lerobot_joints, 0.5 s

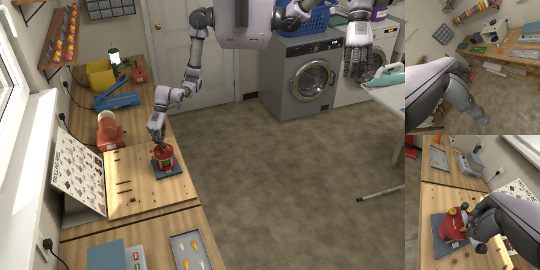R joints 6 9 106 2 -76 12, 511 -332 182, 0 1 -100, 98 -18 0, 15, tips 14 32 124, 22 61 125, 5 63 125, -12 43 56, -28 40 51. L joints -23 142 75 -27 43 166, 592 425 635, 0 0 -100, -100 0 0, 96, tips 15 12 123, 26 -105 124, 5 -106 125, -16 -106 122, -40 -102 103. Torso joints 754. Base. Camera 1687 240 1127, -77 -24 -59, -24 97 -7
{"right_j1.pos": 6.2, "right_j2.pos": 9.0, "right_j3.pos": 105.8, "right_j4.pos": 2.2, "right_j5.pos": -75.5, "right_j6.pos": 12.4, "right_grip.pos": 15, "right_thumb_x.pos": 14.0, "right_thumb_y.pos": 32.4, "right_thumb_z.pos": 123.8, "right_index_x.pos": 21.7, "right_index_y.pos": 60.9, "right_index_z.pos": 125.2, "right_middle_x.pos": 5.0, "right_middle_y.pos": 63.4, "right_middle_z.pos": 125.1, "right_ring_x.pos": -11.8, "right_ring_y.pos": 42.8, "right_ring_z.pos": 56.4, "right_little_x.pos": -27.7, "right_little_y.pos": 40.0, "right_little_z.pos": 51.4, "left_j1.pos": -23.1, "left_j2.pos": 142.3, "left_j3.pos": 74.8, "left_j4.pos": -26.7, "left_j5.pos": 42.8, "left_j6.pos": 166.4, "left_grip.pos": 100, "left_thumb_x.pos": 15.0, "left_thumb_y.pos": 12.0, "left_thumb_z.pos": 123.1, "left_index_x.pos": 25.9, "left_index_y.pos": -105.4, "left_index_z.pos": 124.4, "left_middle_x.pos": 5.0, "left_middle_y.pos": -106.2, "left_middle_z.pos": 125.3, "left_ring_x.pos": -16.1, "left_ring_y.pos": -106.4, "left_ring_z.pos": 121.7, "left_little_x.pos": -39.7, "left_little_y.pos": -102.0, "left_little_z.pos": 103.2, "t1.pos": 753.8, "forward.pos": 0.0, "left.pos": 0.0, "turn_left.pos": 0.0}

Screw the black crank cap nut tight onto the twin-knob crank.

{"right_j1.pos": 17.1, "right_j2.pos": -5.3, "right_j3.pos": 86.7, "right_j4.pos": -40.4, "right_j5.pos": -91.7, "right_j6.pos": 68.9, "right_grip.pos": 1, "right_thumb_x.pos": 16.8, "right_thumb_y.pos": 52.7, "right_thumb_z.pos": 116.3, "right_index_x.pos": 20.7, "right_index_y.pos": 51.3, "right_index_z.pos": 122.8, "right_middle_x.pos": 5.0, "right_middle_y.pos": 53.9, "right_middle_z.pos": 121.7, "right_ring_x.pos": -11.5, "right_ring_y.pos": 41.9, "right_ring_z.pos": 56.1, "right_little_x.pos": -27.7, "right_little_y.pos": 40.0, "right_little_z.pos": 51.4, "left_j1.pos": -23.1, "left_j2.pos": 142.3, "left_j3.pos": 74.9, "left_j4.pos": -26.7, "left_j5.pos": 42.8, "left_j6.pos": 166.4, "left_grip.pos": 100, "left_thumb_x.pos": 15.0, "left_thumb_y.pos": 11.9, "left_thumb_z.pos": 123.1, "left_index_x.pos": 25.9, "left_index_y.pos": -105.4, "left_index_z.pos": 124.4, "left_middle_x.pos": 5.0, "left_middle_y.pos": -106.2, "left_middle_z.pos": 125.3, "left_ring_x.pos": -16.1, "left_ring_y.pos": -106.3, "left_ring_z.pos": 121.7, "left_little_x.pos": -39.7, "left_little_y.pos": -102.0, "left_little_z.pos": 103.2, "t1.pos": 753.8, "forward.pos": 0.0, "left.pos": 0.0, "turn_left.pos": 0.0}
